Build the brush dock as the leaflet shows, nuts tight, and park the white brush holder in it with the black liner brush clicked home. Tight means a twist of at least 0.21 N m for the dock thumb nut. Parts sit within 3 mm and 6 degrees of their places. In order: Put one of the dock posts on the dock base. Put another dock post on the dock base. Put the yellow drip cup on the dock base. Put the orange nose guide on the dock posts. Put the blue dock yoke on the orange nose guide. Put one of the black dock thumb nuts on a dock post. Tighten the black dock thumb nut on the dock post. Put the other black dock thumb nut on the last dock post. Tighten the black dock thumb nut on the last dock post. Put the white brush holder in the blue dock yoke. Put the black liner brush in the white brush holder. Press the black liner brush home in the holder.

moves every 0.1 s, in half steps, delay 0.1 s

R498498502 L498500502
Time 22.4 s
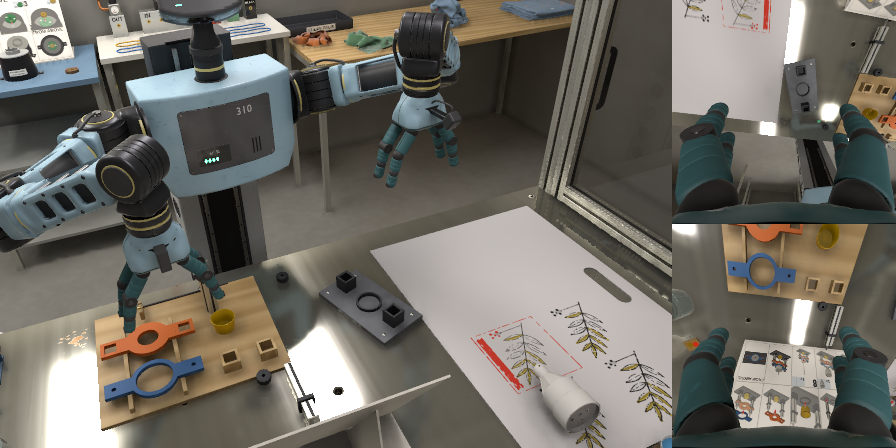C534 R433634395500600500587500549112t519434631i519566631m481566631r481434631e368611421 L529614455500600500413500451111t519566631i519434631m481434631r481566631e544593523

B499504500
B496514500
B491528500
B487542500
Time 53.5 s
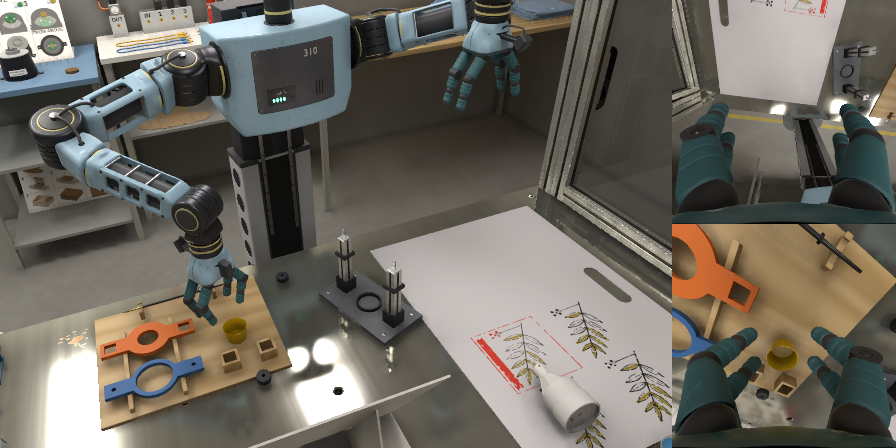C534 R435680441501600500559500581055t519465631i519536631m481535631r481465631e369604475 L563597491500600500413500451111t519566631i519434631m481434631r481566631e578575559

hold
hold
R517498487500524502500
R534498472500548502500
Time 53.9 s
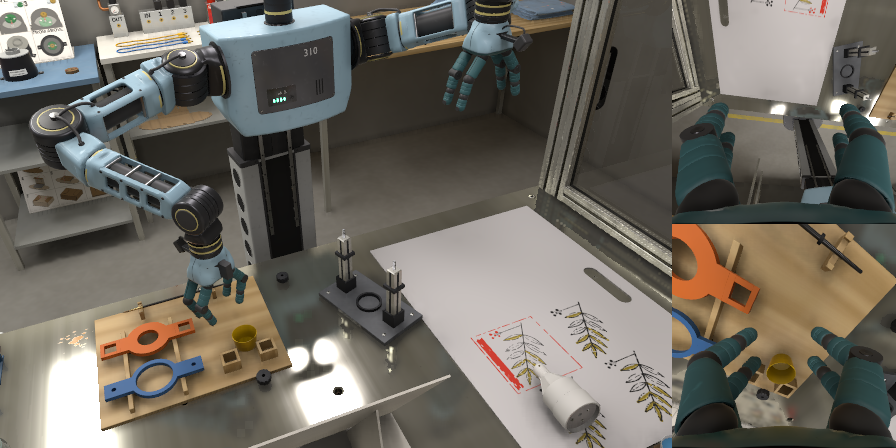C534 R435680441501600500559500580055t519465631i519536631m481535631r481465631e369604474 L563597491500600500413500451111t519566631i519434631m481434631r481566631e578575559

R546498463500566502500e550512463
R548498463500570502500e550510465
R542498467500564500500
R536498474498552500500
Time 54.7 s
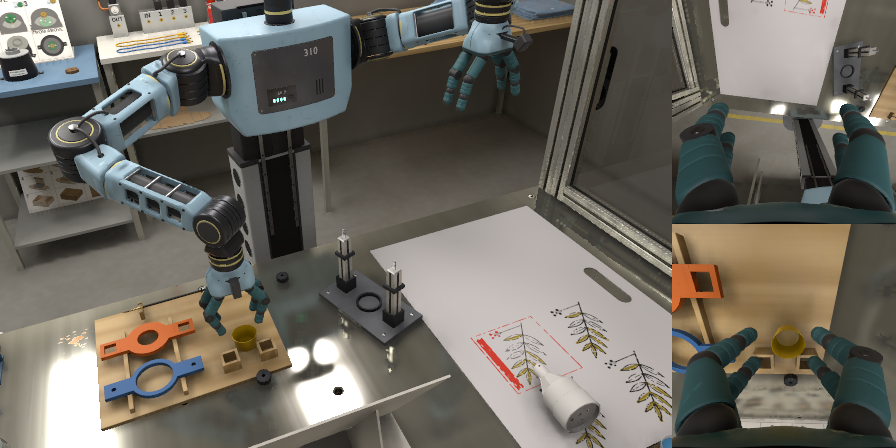C534 R445680432499600500592501540055t519465631i519536631m481535631r481465631e380607467 L563597491500600500413500451111t519566631i519434631m481434631r481566631e578575559

hold
hold
hold
hold
R502500500500472500500t500504500i500495500m500496500r500504500
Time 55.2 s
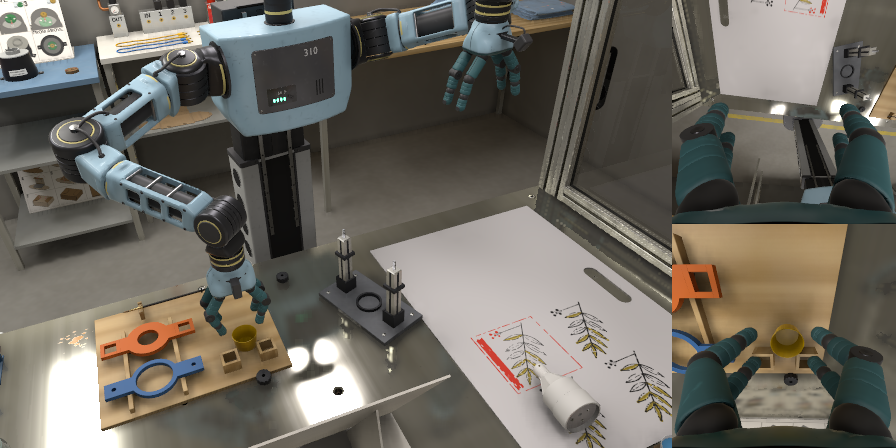C534 R446680432499600500592501539055t519465631i519536631m481535631r481465631e380607467 L563597491500600500413500451111t519566631i519434631m481434631r481566631e578575559

R504500496500446498500t500509499i500487498m500487498r500513498
R506500494500424498500t500504500i500496500m500496500r500504500
R508498493500416498500t500512498i500482496m500482497r500518497
R508498495498418500500t500498501i500503501m500503501r500496501
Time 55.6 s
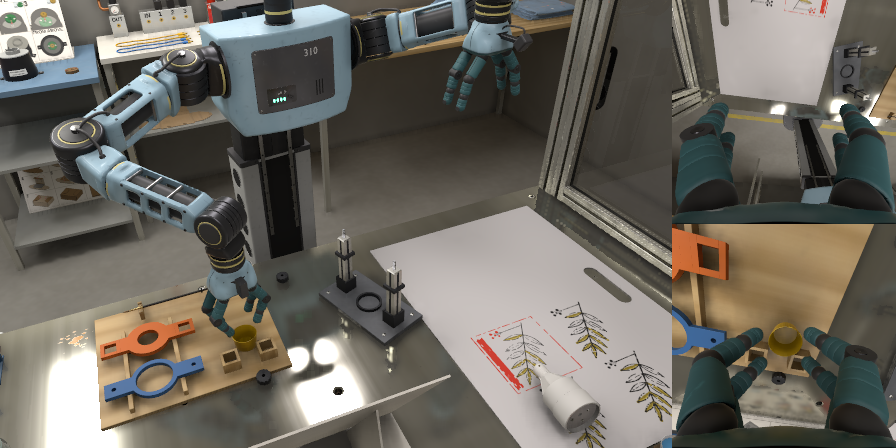C534 R446680431500600500574500568039t519472631i519527631m481527630r481474630e381607467 L563597491500600500413500451111t519566631i519434631m481434631r481566631e578575559

R508498495498424500500r500495501
R506498498498436500500t500494501i500508501
R504498498500450500500
R504498498500468500500i500502500
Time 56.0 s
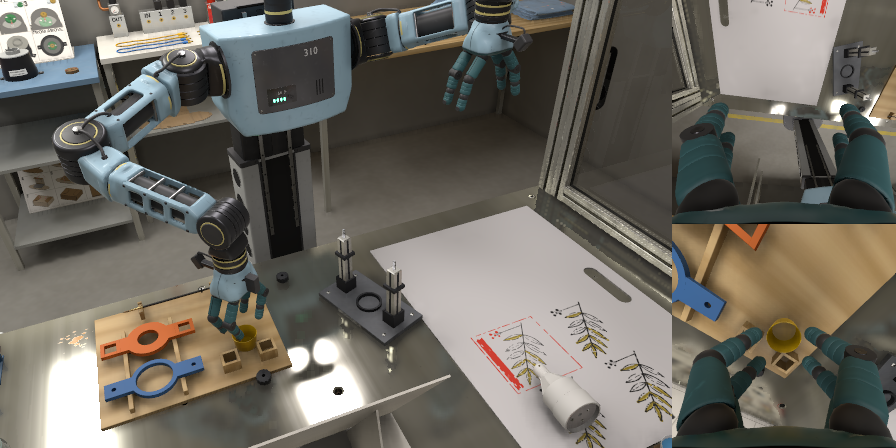C534 R447680431500600500546500589044t519470631i519530631m481530631r481470631e381607466 L563597491500600500413500451111t519566631i519434631m481434631r481566631e578575559

R502498500
hold
hold
hold
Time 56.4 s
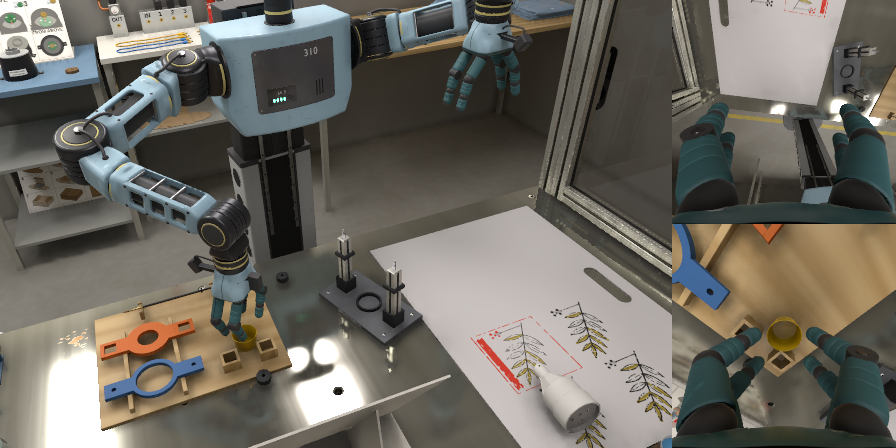C534 R448680430500600500536500593046t519469631i519531631m481531631r481469631e382607466 L563597491500600500413500451111t519566631i519434631m481434631r481566631e578575559

R500516502
R500534502
R500548502
R498550502
R498540502500502498500e508508497
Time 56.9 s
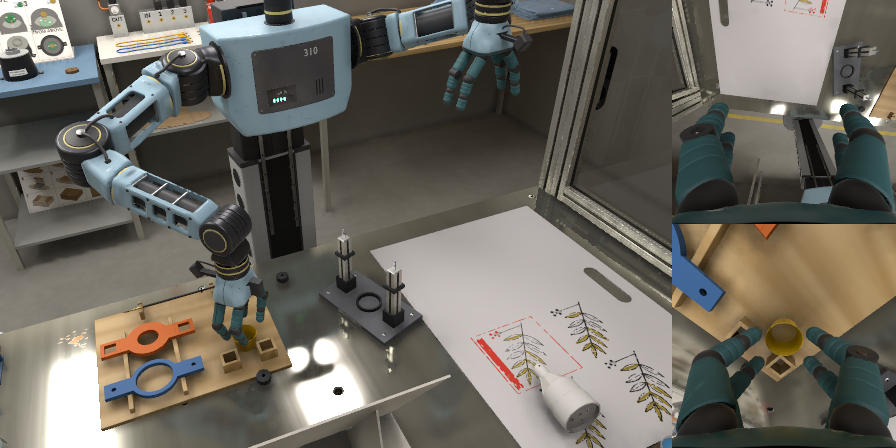C534 R448685430500600500537500593046t519469631i519531631m481531631r481469631e383610466 L563597491500600500413500451111t519566631i519434631m481434631r481566631e578575559

R500530502
R500518502
hold
hold
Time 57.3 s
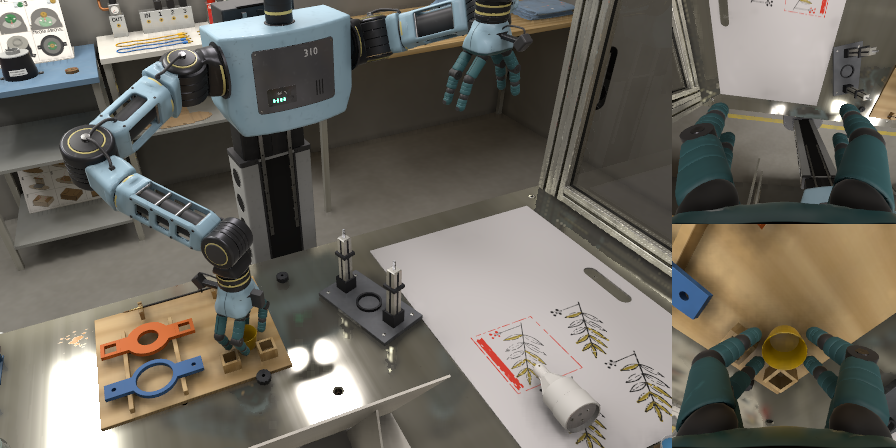C534 R448690430500600500537500593046t519469631i519531631m481531631r481469631e384610465 L563597491500600500413500451111t519566631i519434631m481434631r481566631e578575559

hold
hold
Rt500512500i500488500m500488500r500512500
hold
Rt500502499i500497499m500497499r500503499
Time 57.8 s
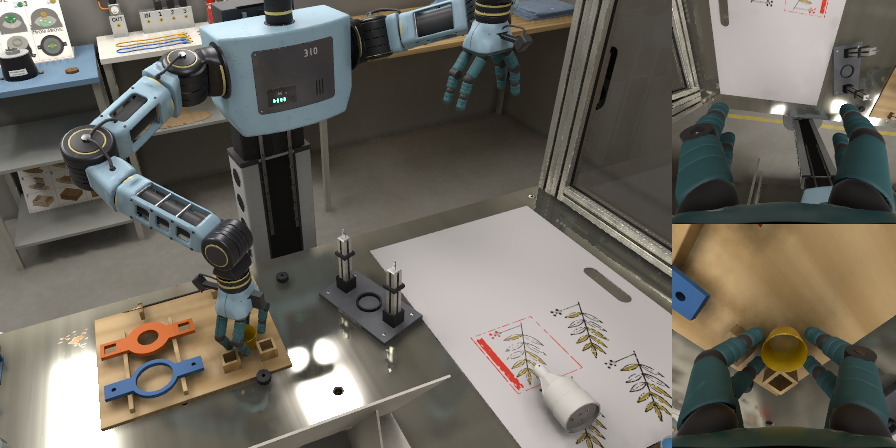C534 R448690430501600500537500593036t519475631i519527631m481526631r481473631e384610465 L563597491500600500413500451111t519566631i519434631m481434631r481566631e578575559

Rt500506498i500490497m500490497r500510497
Rt500509497i500485495m500486495r500515495
Rt500512497i500482495m500483495r500518495
Ri500485495r500516495
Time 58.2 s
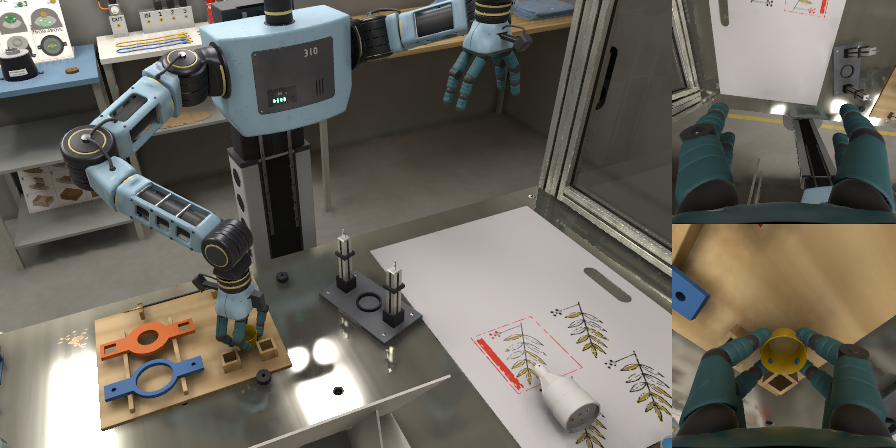C534 R448690430500600500537500593023t519480630i519520630m481519630r481480630e384610465 L563597491500600500413500451111t519566631i519434631m481434631r481566631e578575559

hold
R500486502
R504466504
R519444511
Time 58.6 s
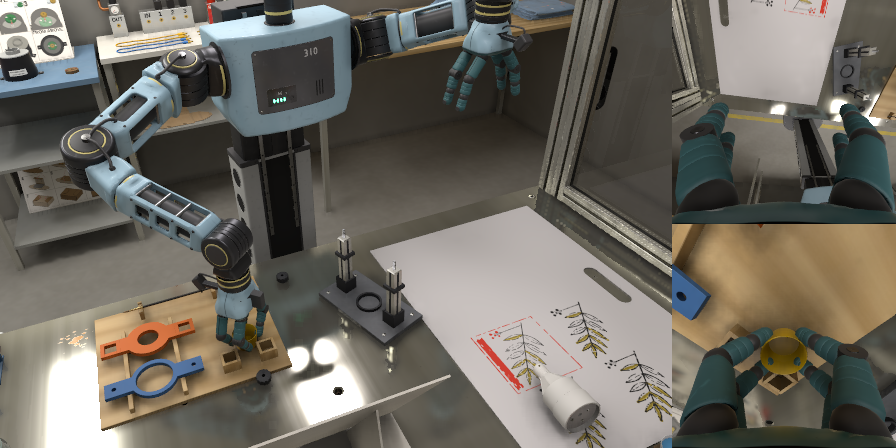C534 R448689430501600500537500593022t519481630i519520630m481519630r481480630e384610465 L563597491500600500413500451111t519566631i519434631m481434631r481566631e578575559

R546428521500498500500
R574420533
R601420543
R618424552500498500500
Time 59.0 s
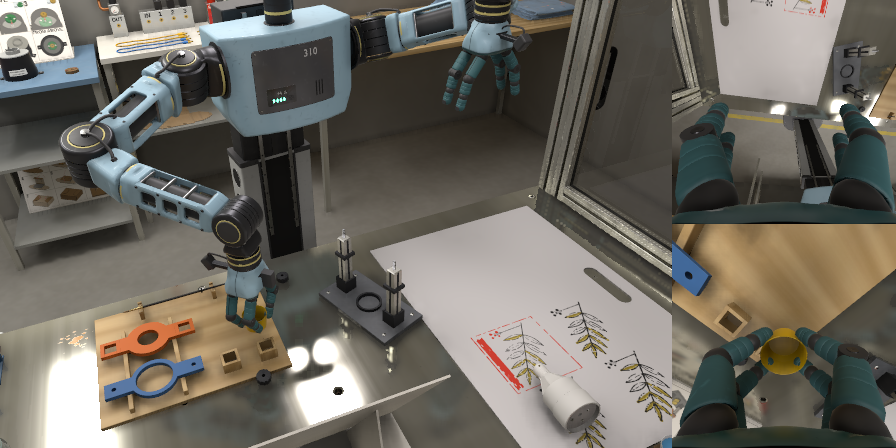C534 R457677434501600500537500593022t519481630i519520630m481519630r481480630e388608463 L563597492500600500413500451111t519566631i519434631m481434631r481566631e578575559

R628428558
R630432559500496500500e602488471
R632432559e615480474
R630432557500496498500e617482482
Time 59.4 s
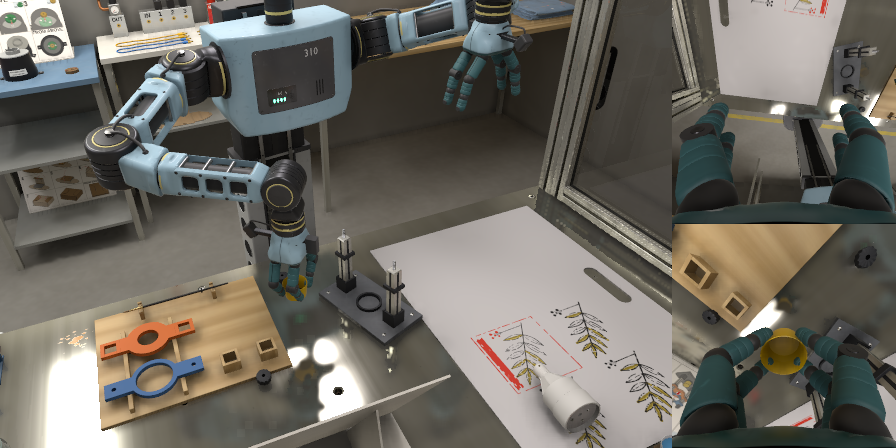C534 R478666443500600500535500594022t519481630i519520630m481519630r481480630e403606458 L563597491500600500413500451111t519566631i519434631m481434631r481566631e578575559

R628434558e618480490
R618440554
R606446549502498498500
R587454540
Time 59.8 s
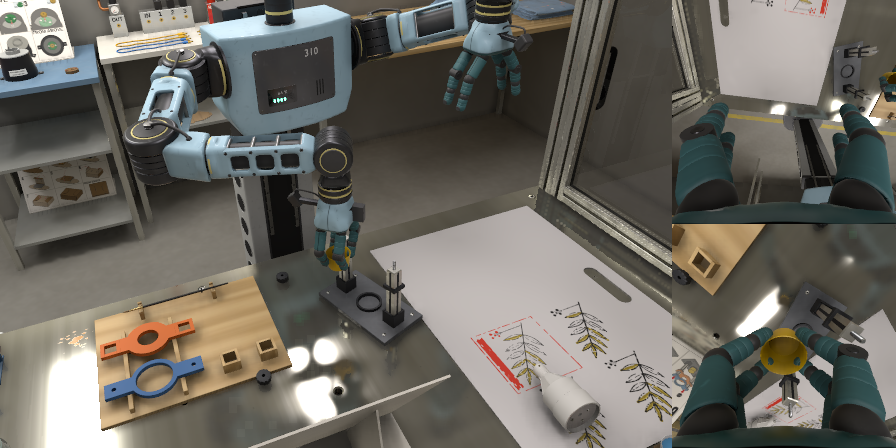C534 R498656451501600500534500594022t519481630i519520630m481519630r481480630e421603457 L563597492500600500413500451111t519566631i519434631m481434631r481566631e578575559

R568462534
R548474525
R527484514
hold
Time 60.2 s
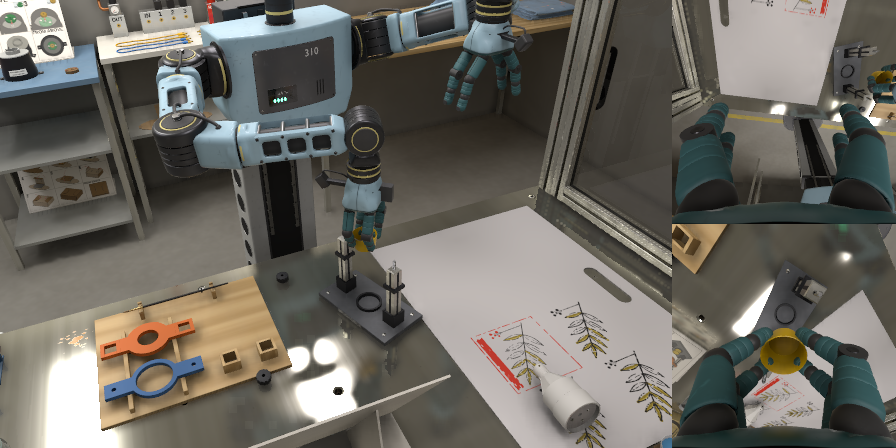C534 R507651456501600501534499594022t519481630i519520630m481519630r481480630e429601458 L563597492500600500413500451111t519566631i519434631m481434631r481566631e578575559

hold
hold
hold
R498508500
R496518500498498500500
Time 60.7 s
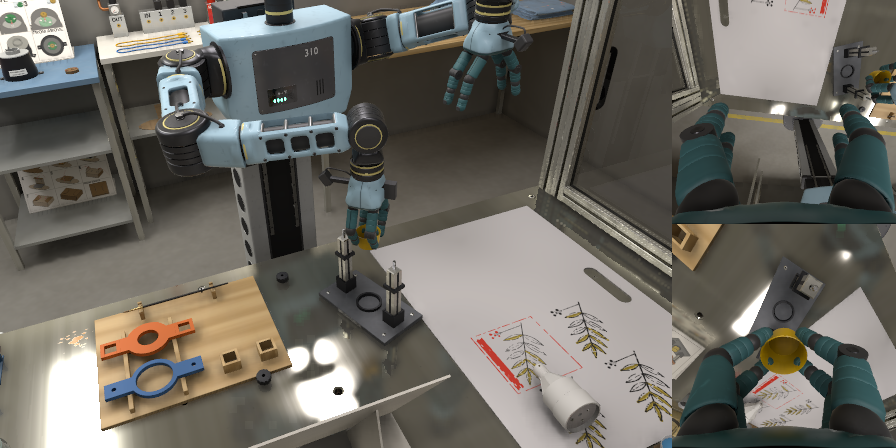C534 R508651456501600501534499594022t519481630i519520630m481519630r481480630e431601459 L563597492500600500413500451111t519566631i519434631m481434631r481566631e578575559

R496536500
R496552500
R498574500500500500500
R500592500
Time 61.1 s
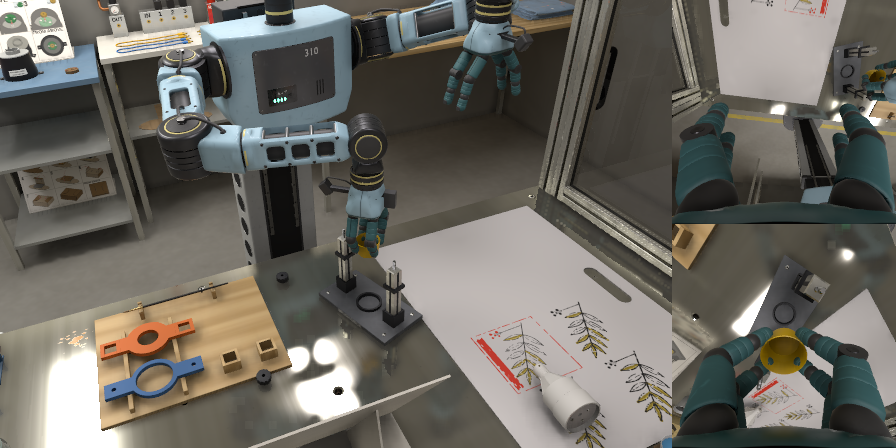C534 R508659455501600500533500594022t519481630i519520630m481519630r481480630e431604459 L563597492500600500413500451111t519566631i519434631m481434631r481566631e578575559

R500606502
R498608502
R498602502
R496590502
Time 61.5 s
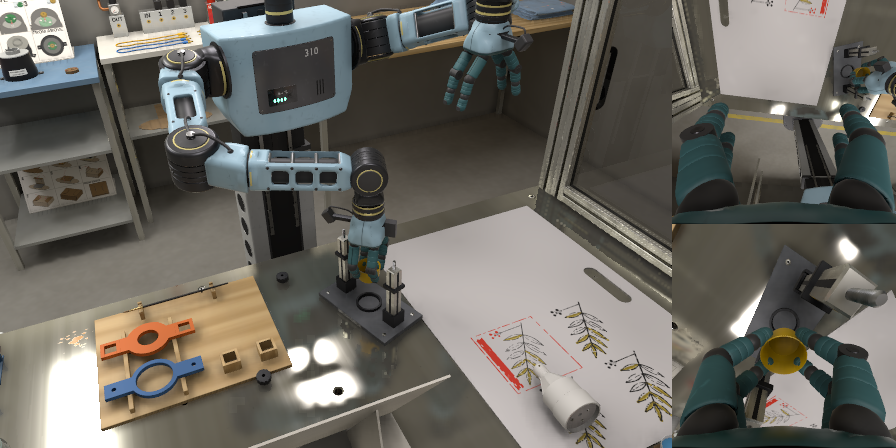C534 R508673455501600501533499594022t519481630i519520630m481519630r481480630e432609460 L563597492500600500413500451111t519566631i519434631m481434631r481566631e578575559

R498572502
R498558502
R498538502
R498524502
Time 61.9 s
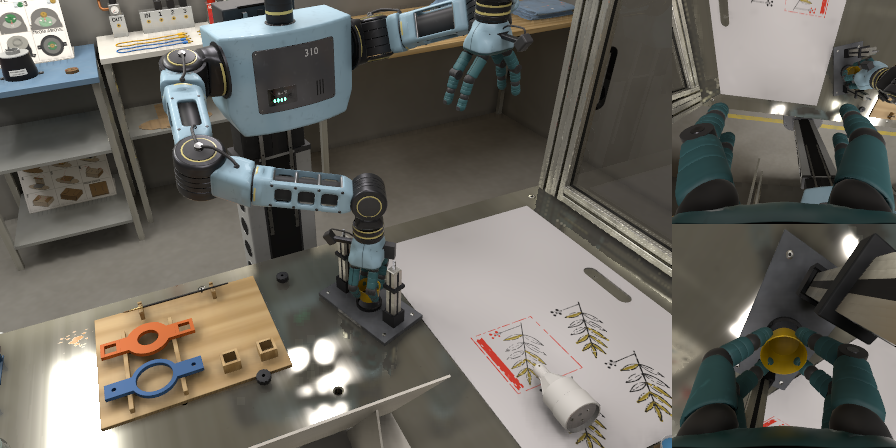C534 R508685456501600500533499594022t519481630i519520630m481519630r481480630e433615462 L563597492500600500413500451111t519566631i519434631m481434631r481566631e578575559

R498512502
R498510502
R498510500
R498512500
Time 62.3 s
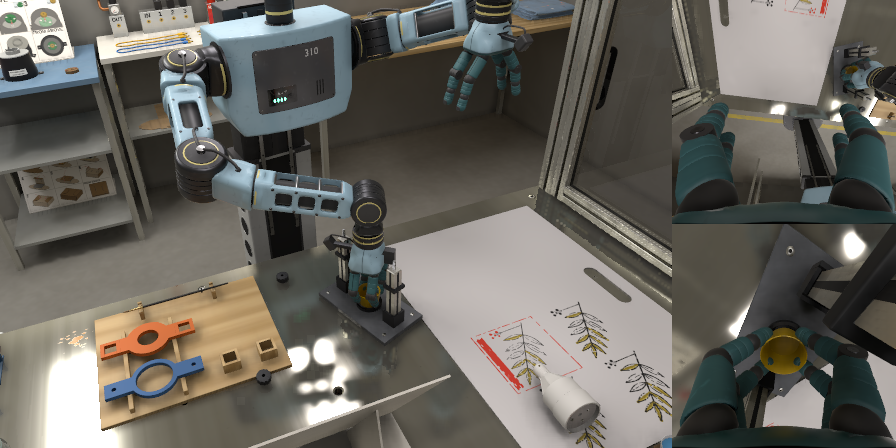C534 R508688456501600500533499594022t519481630i519520630m481519630r481480630e433617463 L563597492500600500413500451111t519566631i519434631m481434631r481566631e578575559

hold
Rt499507498i501486496m501486495r501515495
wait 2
Rt500504499i501493498m501493498r501508498
Rt501500500i500500499m500501500r500501500
Rt500498500i500502500m500502500r500498500
Rt500496500i500504500m500504500r500496500
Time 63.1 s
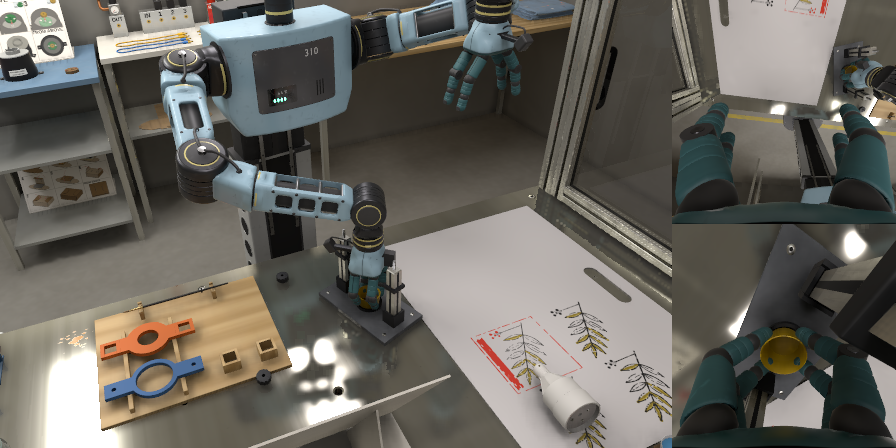C534 R508689456501600500533499594023t519481630i519520630m481519630r481479631e433617463 L563597492500600500413500451111t519566631i519434631m481434631r481566631e578575559

Rt499489500i500510500m500511500r500489500
Rt499474500i500526500m500526500r500474500
Rt499474500i500526500m500527500r500475500
Rt500482500i500519500m500519500r500482500
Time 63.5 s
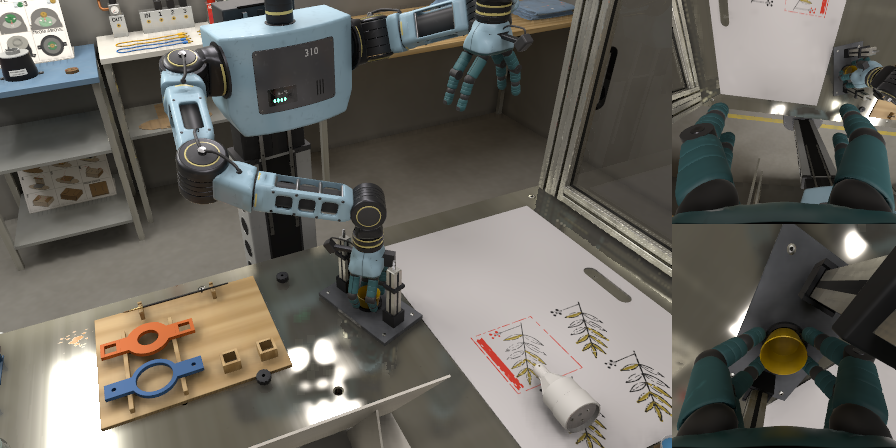C534 R508690455501600500533499594045t519469631i519530631m481530631r481469631e433617463 L563597492500600500413500451111t519566631i519434631m481434631r481566631e578575559

Rt500493500
hold
hold
hold
R498482502
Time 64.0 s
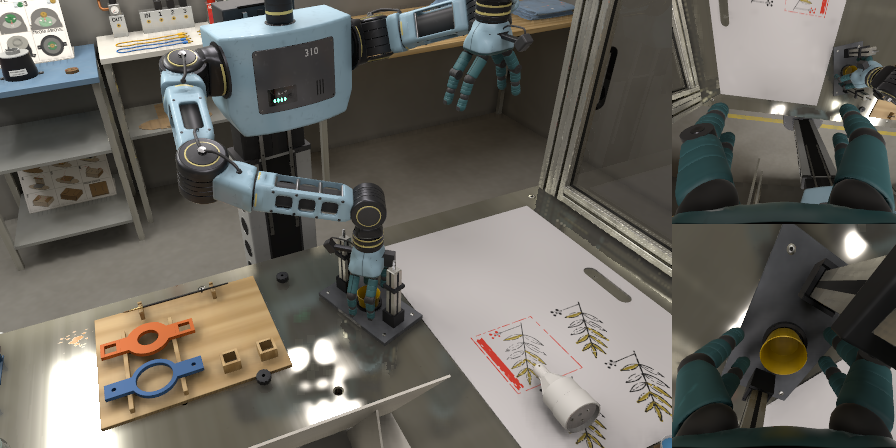C534 R508690456501600500533499594082t519451631i519549631m481548631r481451631e433617463 L563597492500600500413500451111t519566631i519434631m481434631r481566631e578575559

R498452502
R498416502500498500500
R496384502500494500500
R496362500500490500500
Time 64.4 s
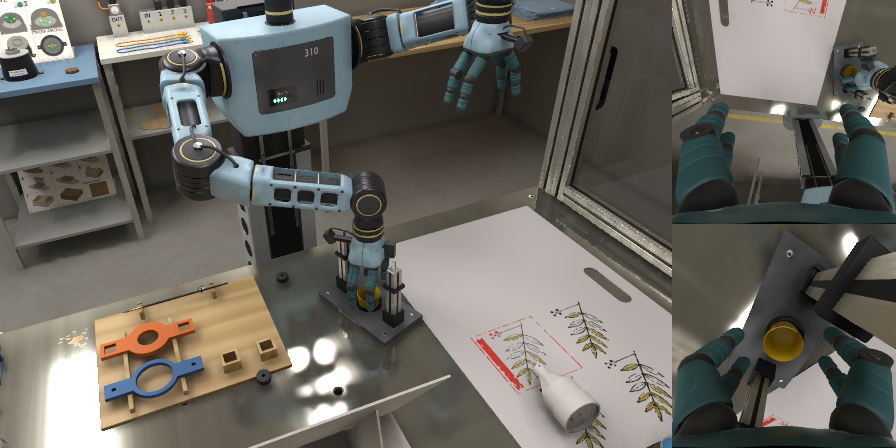C534 R508682456501600500533500595082t519451631i519549631m481549631r481451631e432615462 L563597492500600500413500451111t519566631i519434631m481434631r481566631e578575559

R496348500500486500500
R486346499500482502500
R468350496500480502500
R435378488502478502500
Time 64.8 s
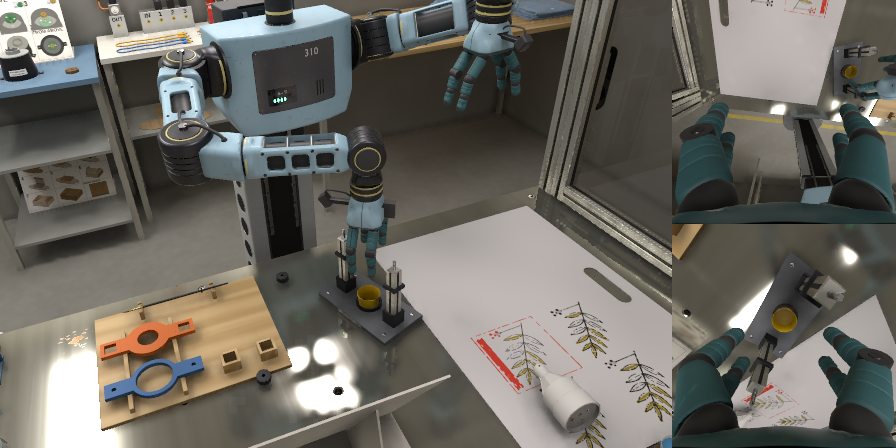C534 R507655455502600499524500597082t519451631i519549631m481549631r481451631e429603459 L563597492500600500413500451111t519566631i519434631m481434631r481566631e578575559

R396420481502476502500
R368468473502474502500
R354508470500474502500
R352536470500474502500
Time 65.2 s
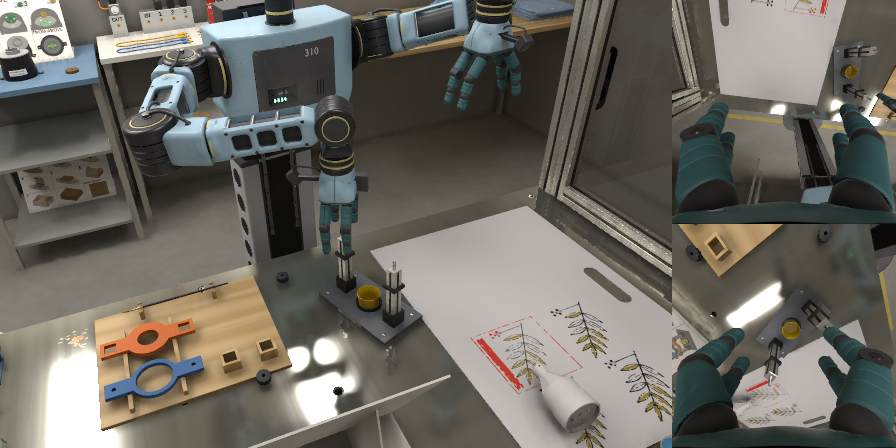C534 R492646452502600500512500599082t519451631i519549631m481549631r481451631e418599457 L563597492500600500413500451111t519566631i519434631m481434631r481566631e578575559

R352550470500474502500
R352556472502472504500
R352558472502472504500
R352556472500472502500
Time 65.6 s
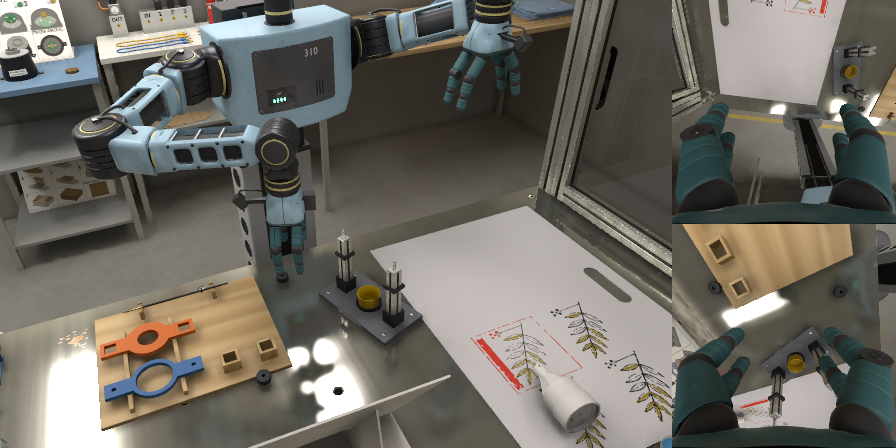C534 R466655446501600500496500600082t519451631i519549631m481549631r481451631e390602461 L563597492500600500413500451111t519566631i519434631m481434631r481566631e578575559

R354556472500474502500
R354556472500474502500
R354556472500474502500
R354554472500476502500
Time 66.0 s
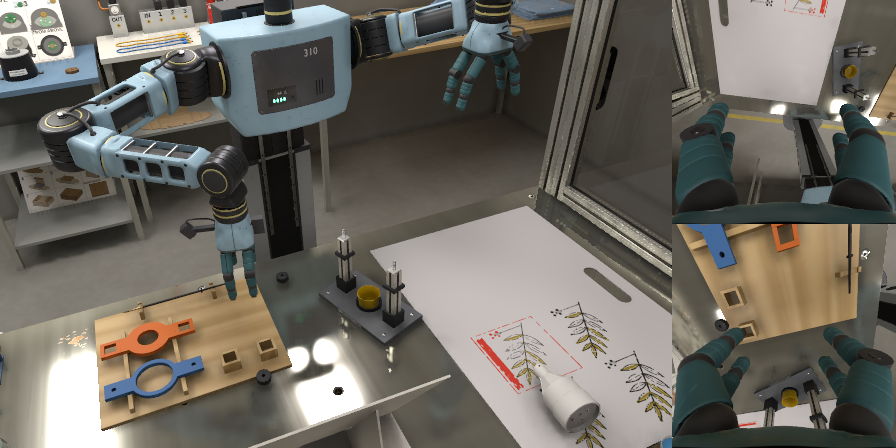C534 R443664441501600500481500598082t519451631i519549631m481549631r481451631e372602471 L563597492500600500413500451111t519566631i519434631m481434631r481566631e578575559

R356554472500476502500
R358554471498478502500
R362552473498480502500
R370548475498484502500
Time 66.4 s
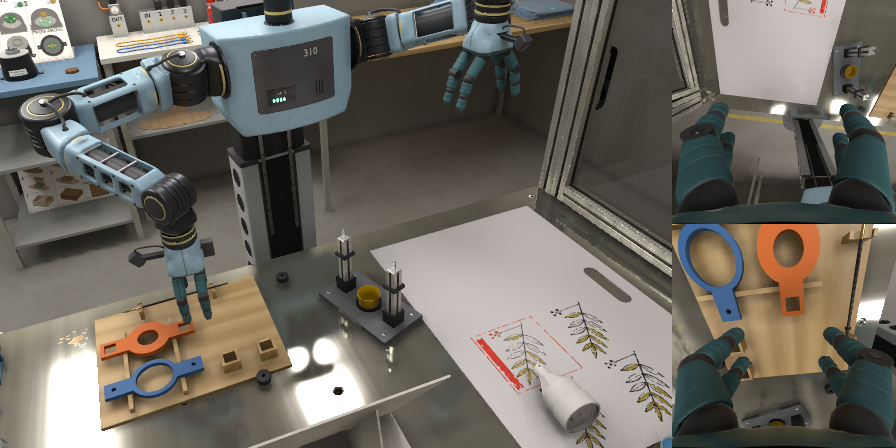C534 R423672437501600500470500595082t519451631i519549631m481549631r481451631e363600480 L563597491500600500413500451111t519566631i519434631m481434631r481566631e578575559

R384542480500488500500
R405536482500490500500
R423528487
R447518492498496502500
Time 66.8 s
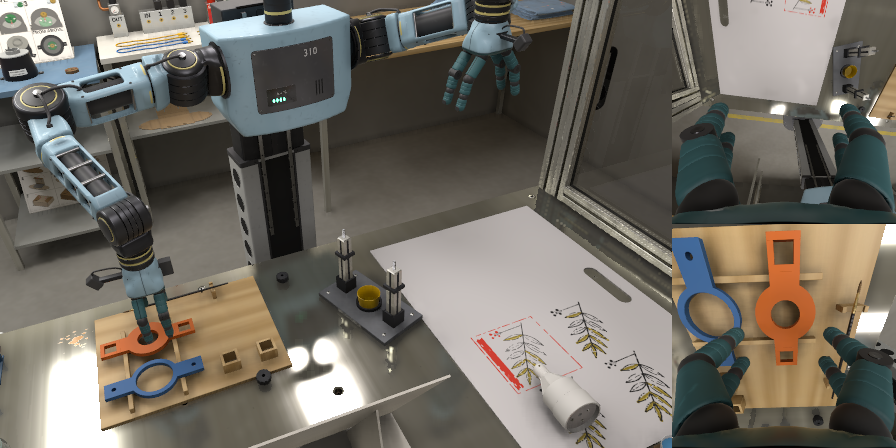C534 R403680433501600501463500593082t519451631i519549631m481549631r481451631e357597488 L563597491500600500413500451111t519566631i519434631m481434631r481566631e578575559

R470510496
hold
hold
hold
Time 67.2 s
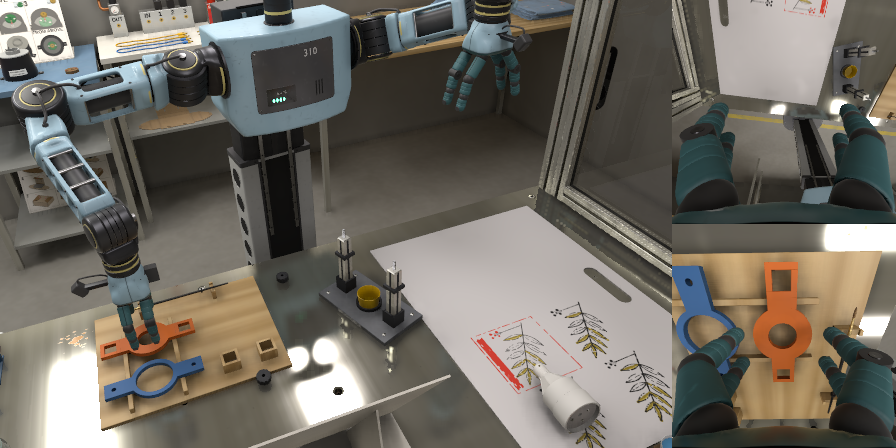C534 R399681432500600500462500592082t519451631i519549631m481549631r481451631e356597488 L563597491500600500413500451111t519566631i519434631m481434631r481566631e578575559

hold
hold
hold
R502498504
R504498504
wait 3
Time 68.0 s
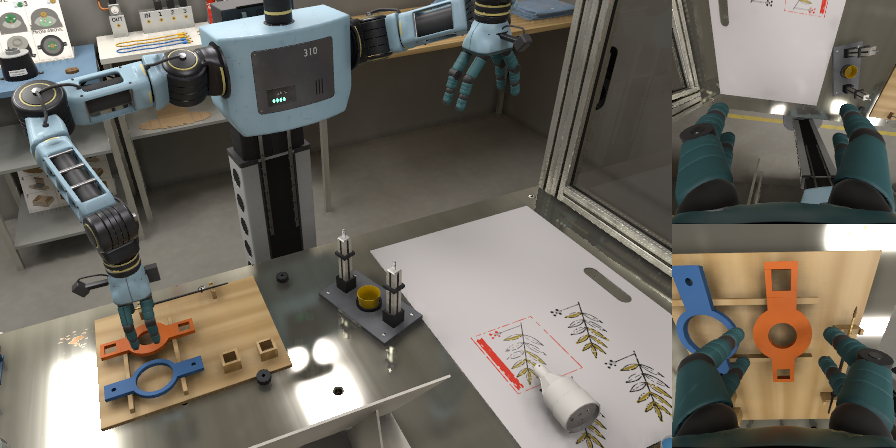C534 R400681432500600500462500593082t519451631i519549631m481549631r481451631e357597488 L563597491500600500413500451111t519566631i519434631m481434631r481566631e578575559

R500498502
hold
R500506502
R500522500
R502538500500498500500
R502546500
